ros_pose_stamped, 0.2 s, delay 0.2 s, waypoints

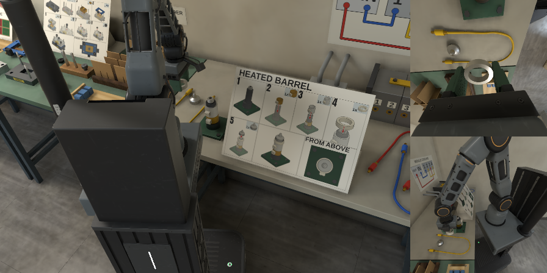R 386 -9 979, 0 0 -100, -96 29 -1, 51. Base. Camera -715 -283 1769, 71 14 -69, 10 -99 -10
pose: {position: {x: 0.3861, y: -0.0089, z: 0.9787}, orientation: {x: -0.597, y: 0.802, z: -0.003, w: 0.000}}
gripper: {position: 0.0508}
base: {forward: 0.0000, left: 0.0000, turn_left: 0.000}

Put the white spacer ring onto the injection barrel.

pose: {position: {x: 0.3524, y: -0.0667, z: 1.0043}, orientation: {x: -0.848, y: 0.531, z: -0.002, w: -0.001}}
gripper: {position: 0.0375}
base: {forward: 0.0005, left: 0.0000, turn_left: 0.001}
